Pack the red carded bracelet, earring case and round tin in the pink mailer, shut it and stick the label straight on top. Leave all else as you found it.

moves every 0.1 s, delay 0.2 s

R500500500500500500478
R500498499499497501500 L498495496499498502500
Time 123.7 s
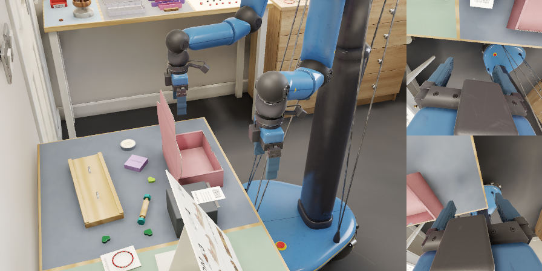C535 R480710590500600500480500598094e539654644 L541694490500600500481500598094e581660555

R500494497497491501500 L496487490496495506500
R499490494494484503500 L492476480493490512500
R498486492491478505500 L488466471491486517500
R499484491490474506500 L486460467491484521500
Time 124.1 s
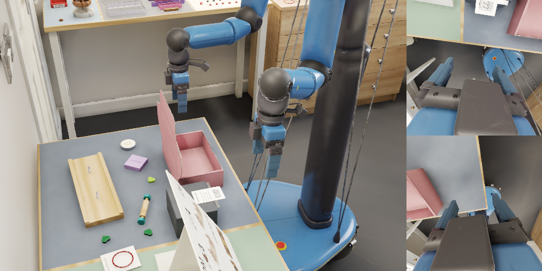C535 R480708589499600497471503596074e540655644 L539691487494600496475502597094e581660554

R499484491491473507500 L486459466491484522500
R498483491491473508500 L488464471493486519500
R498483491491473510500 L492474479496490515500
R498483491492474511500 L495485488497495509500
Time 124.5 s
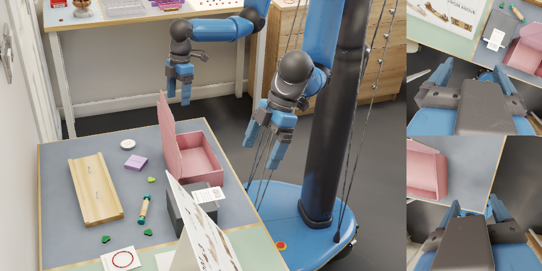C535 R479701585493598481435511576072e543656647 L533673472467592478451503587094e579659550

R499483490492474512500 L498494496
R499486492493478511500
R499489494495484508500 L500500500500500500500
R499494497497491505500 L500500500
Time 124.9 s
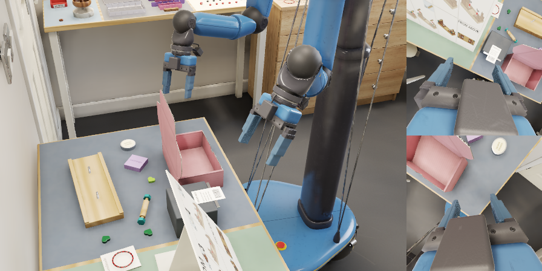C535 R478694581488593465410504543072e545657651 L531668468458587473445500584094e579659548

R500498499
hold
hold
hold
B501502495
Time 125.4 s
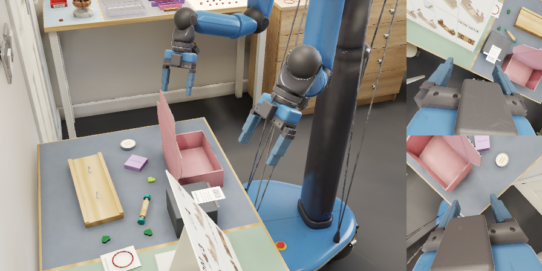C535 R478692579486590460405500532072e547658652 L531668468458587473445500584094e579659548

B502508484
B504515469
B506522454
B508528443
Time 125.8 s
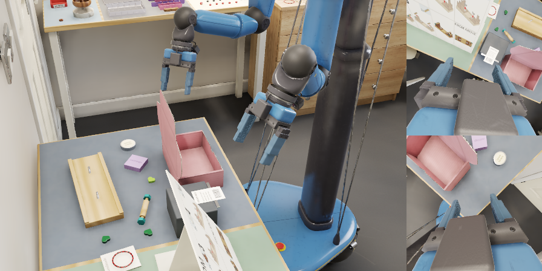C535 R477692581485590460406500534072e547658651 L528667468458587473447500585094e578659546

B510531436
B511532433
B510532433
B509529438
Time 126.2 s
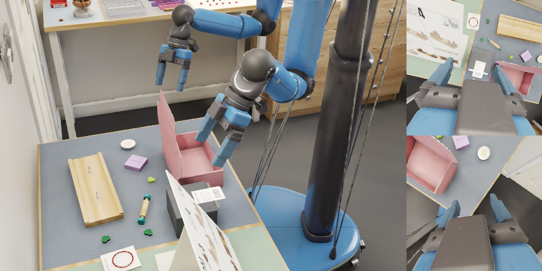C535 R472692588479590463413500550072e553658646 L503668468454587481462500593094e565659538

B508525446
B506519458
B503513472
B501506487
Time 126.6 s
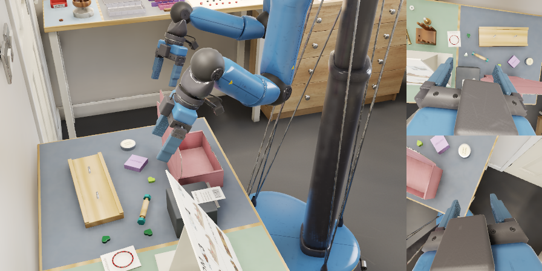C535 R466692599472591468425500566072e557658640 L472668475451587491482500598094e548659531

hold
hold
hold
hold
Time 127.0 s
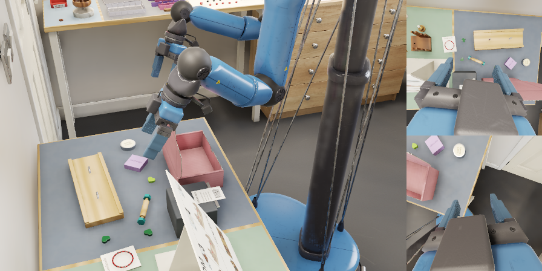C535 R466692601471591469428500569072e558658638 L467668477451587493486500599094e544659530

hold
hold
R500504500e500504500 L500504500e500504500
R501510500e500511500 L501510501e500511500
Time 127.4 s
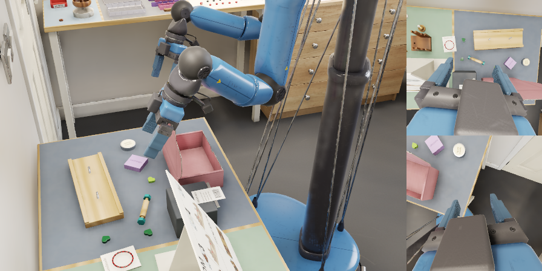C535 R466692601471590469428500569072e558658638 L467668477451587493486500599094e544659530

R501517501e500518500 L501517501e500518500
R500523501e501521500 L500523500e501521501
R499526500e501521500 L499526499e502521502
R499523499e500520500 L499523499e501520501
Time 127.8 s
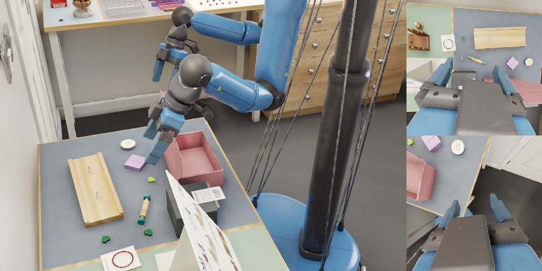C535 R466696601471590469428500569072e558662638 L467672478451587493486500599094e544664530

R500520499e500520500 L500520500e500520500
R501519500e500520500 L501518500e500520500
R501518501e500520500 L501518501e500520500
R500518501e500520500 L500518500e500520500
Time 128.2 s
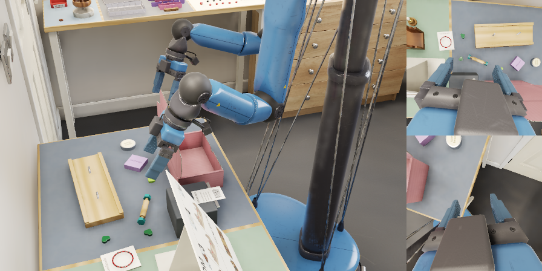C535 R465708601471591469428500569072e559671638 L467684477451587493486500599094e545673530

R500516500e499520500 L500516500e498520498
R500508500e499515500 L500509500e497515497
hold
R500500500
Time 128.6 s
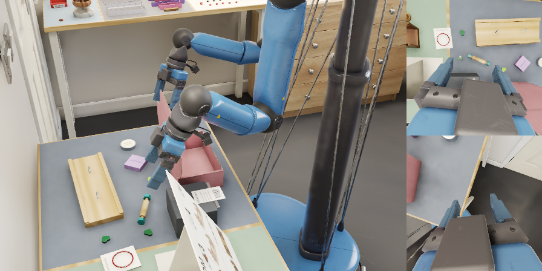C535 R466716601471591469428500569072e559680638 L467692478451587493486500599094e544682530

hold
hold
R499500498 L500501499
R493500489 L496506492501499497500
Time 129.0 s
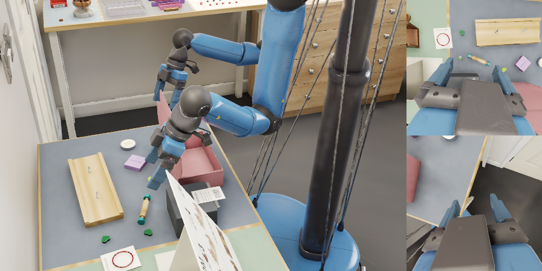C535 R466716601471590469428500569072e558682638 L467692477451587493486500599094e544683530

R486499478 L492512483503497493500
R479498467 L487520472504495489500
R474497459 L483527464505493486500
R472497456 L482529460505492485500
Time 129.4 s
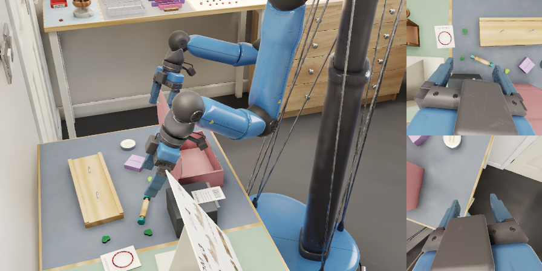C535 R461716595471590469428500569072e554681636 L465696472457590494483498598094e540683526

R473497456 L483528460504492485500
R474497458 L483526462504492485500
R475497461500499500500 L484525464503492485500
R478502465 L486526468502493487500
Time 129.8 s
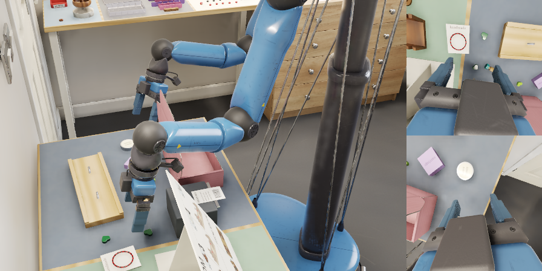C535 R449715575471591469428500569072e540675627 L457709455480598497470496595094e525676512

R481508468 L488528473501494489500
R486514477 L492527481500496493500
R494518490 L497525492
R499516500 L500518499
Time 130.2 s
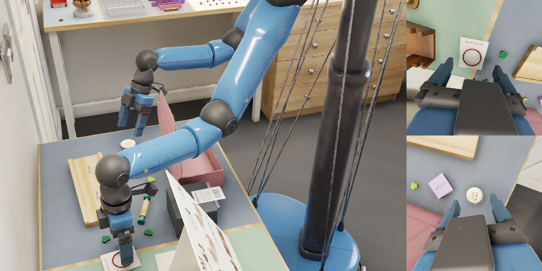C535 R439717560472591469427500568072e528665616 L451721442499600500461499592094e510663498

R501507503 L501507501500500500500
R501501502
hold
hold
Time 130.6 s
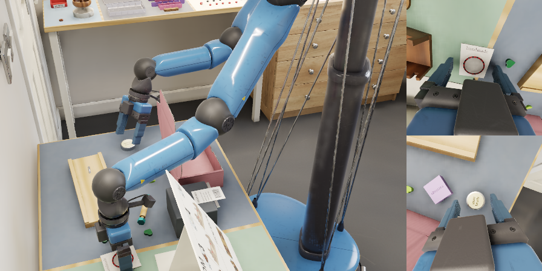C535 R439722559471591469427500568072e526662615 L450727441500600500460500592094e508660495

R499501500 L500501500
R499503500
R500505500 L500501501
R500505500 L500501501
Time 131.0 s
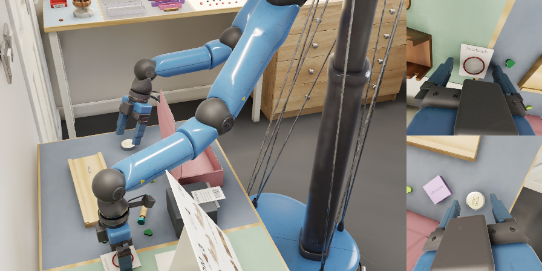C535 R438723559471591469427500568072e526662615 L450728440500600500460500592094e508660495

R499505499 L500501500
R499505499 L500502500
R500505500 L500502500
R500505500 L500501500
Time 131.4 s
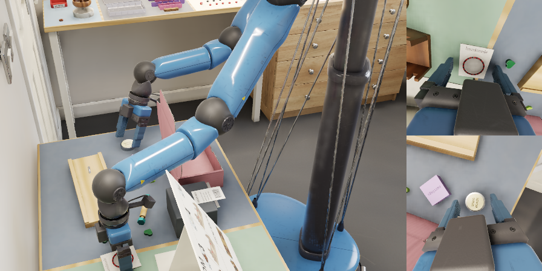C535 R438725558471591469427500568072e525662614 L450728441500600500460500592094e508660495

R500505500 L501501500
R499505500 L501501500
R500505500 L500502500
R500503499 L500503500
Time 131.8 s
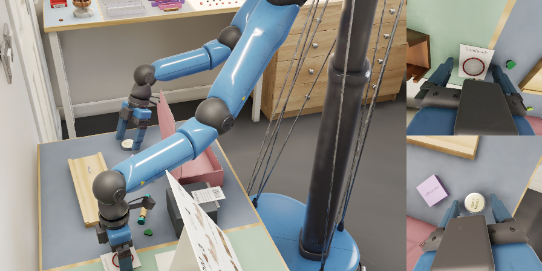C535 R438727558471591469427500568072e524661614 L450729441500600500460500592094e508660495

R500502499 L500504500
L500505500
L500505500
R500500500 L500500500
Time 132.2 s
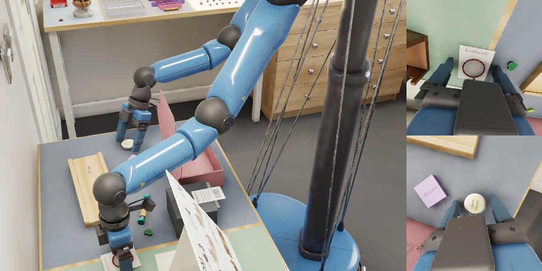C535 R438729558471591469427500568072e524660614 L450730441500600500460500592094e507660495

hold
hold
hold
hold
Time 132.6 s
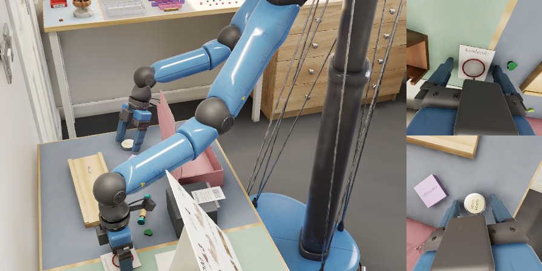C535 R438729558471591469427500568072e524661614 L451730441500600500460500592094e507660495

hold
R500500500500500500460 L500500501500500500460
R500500500500500500460 L500500501500500500460
R500500500500500500460 L500500500500500500460
L500500500500500500460
R500500500500500500460 L500500500500500500460
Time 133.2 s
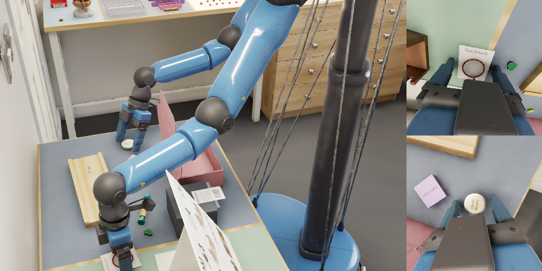C535 R438729558471591469427500568071e524661614 L450730441500600500460500592083e508660495

R500500499500500500460 L500500500500500500490
R500500500500500500490 L500500500500500500490
R500500500500500500490 L500500500500500500490
R500496500500500500490 L500496500
R500487500 L500488500
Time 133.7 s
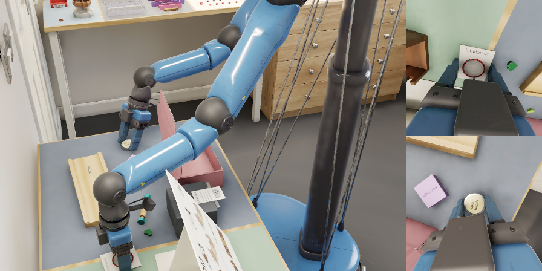C535 R438729558471591469427500568048e524660613 L450730441500600500460500592069e507660495

R502477504499502499500 L500477503500501501500
R508469513498508497500 L498465508499504503500
R516468523497515495500 L495460517499509507500
R525476532498522494500 L491463528498516512500
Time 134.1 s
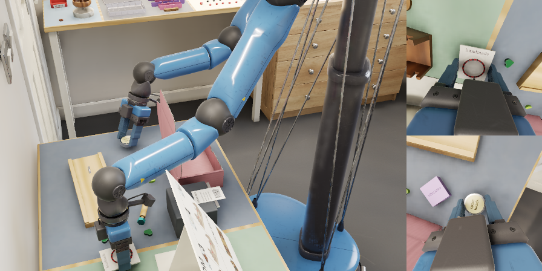C535 R438723559471591469428501569048e525662614 L450725441500600500461500592069e508661496

R532483536500526496500 L488468537496520515500
R536485535502527499500 L486471541496522517500
R537484533504528501500 L486471541496523518500
R538483530505527503500 L485471540495522518500
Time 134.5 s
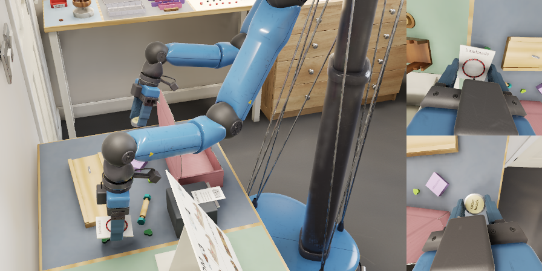C535 R448712571469592476453507588048e537672622 L446709452483598497481500598069e515670505

R535484527504524503500 L485472540495522518500
R526488520502518502500 L484471541494521518500
R517492513501512501500 L484471542493520517500
L485471542493519516500
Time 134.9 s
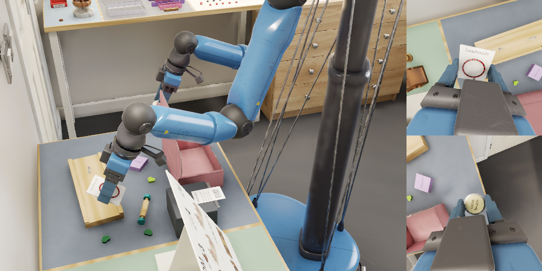C535 R464705585459591495491501600048e552679627 L440696470456590500515507599069e523676515

R501500501 L488476535495515513500
L494488518498508506500
L498497504
hold
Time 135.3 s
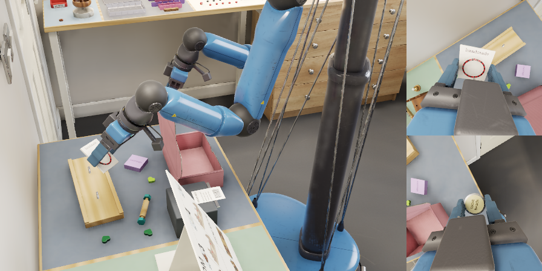C535 R469703588458591500501500600048e555680628 L435685486439579506536521591069e528679522

hold
hold
L495491519497507506500
L489481536494514511500
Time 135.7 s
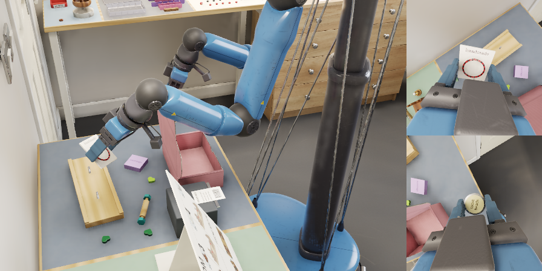C535 R469703588458591500501500600048e555680628 L434683489437577508539523589069e528679522

L488475542493515511500
L489474540494514510500
L491479531495511508500
L494486521497507505500
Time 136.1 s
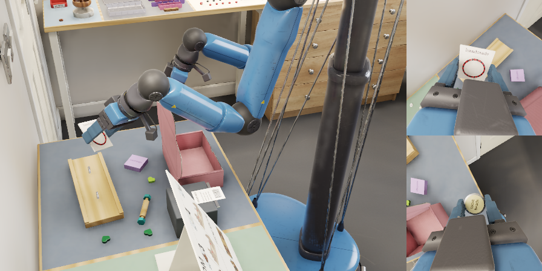C535 R469703588458591500501500600048e555680628 L430678499430571512548533582069e529680525

L497493511499504502500
L499497503
hold
hold
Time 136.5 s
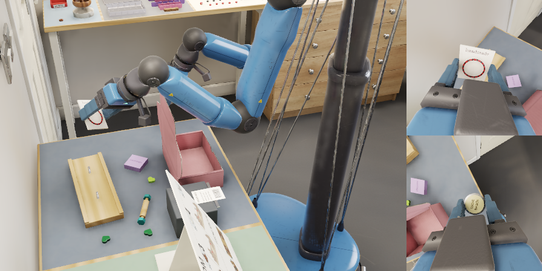C535 R469703588458591500501500600048e555680628 L427669512426565518555543571069e528680527

hold
B500498504
B499496512
B499493521
B498490530
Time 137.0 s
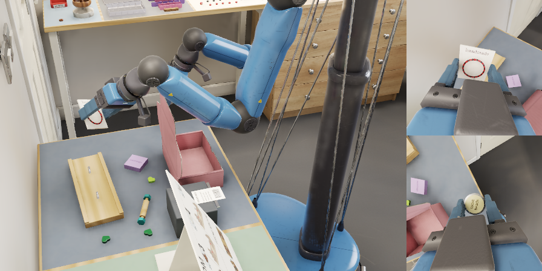C535 R469703588458591500501500600048e555680628 L427669511426565518555543572069e528680527

B498487538
R501499501500500501500 B497484545
B497482552
B497480558
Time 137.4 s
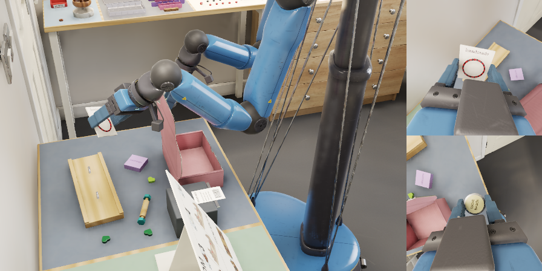C535 R471703582459591496492500600048e553680630 L436669501425565511548543576069e535680526

B498478564
B497476569
B497475573
B497474576
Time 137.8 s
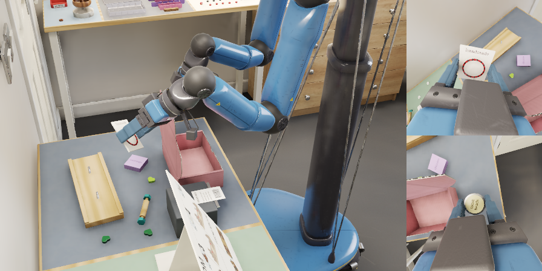C535 R476703570459591489474500597048e549680632 L457669485424565498534543584069e550680527

B497473578
B496473580
B496473580
B497473579
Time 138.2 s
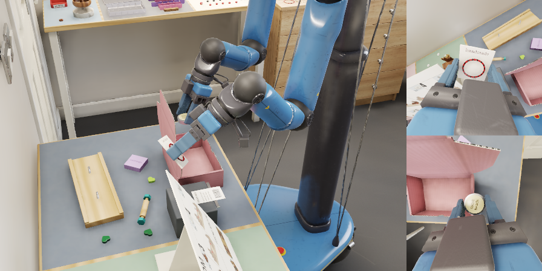C535 R487703556463591480452500588048e543680634 L487669469426565480514543589069e568680532

B497473577
B497474575
B497475572
B497477567
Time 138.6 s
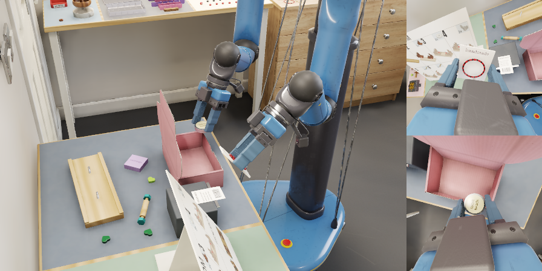C535 R501703545469591471432500573048e536680634 L523669460433565463491543590069e586680541

B497479561
B497481555
B497483549
L500500500 B498486542
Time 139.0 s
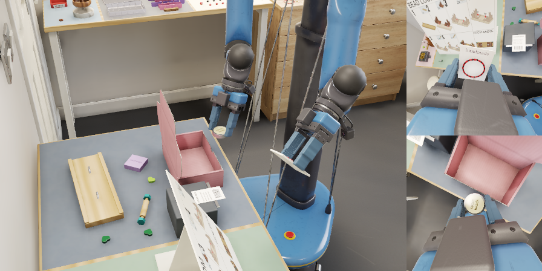C535 R514703539476591465418500558048e530680633 L553669460443565449473543586069e598680552

B499489534
B499491526
B498494518
B499497509
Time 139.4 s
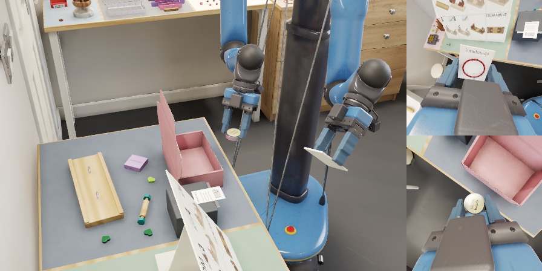C535 R523702536481591462411500546048e527680631 L573669464450565442461543582069e605680560

hold
hold
hold
hold
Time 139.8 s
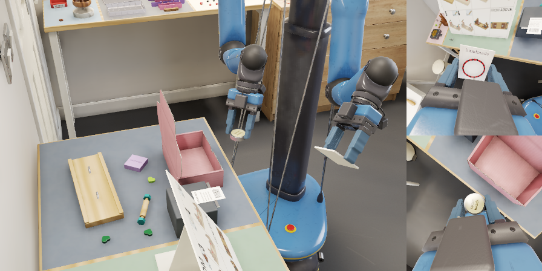C535 R526703535482591462410500543048e526680631 L578669465452565441459543580069e606680563

hold
hold
hold
hold
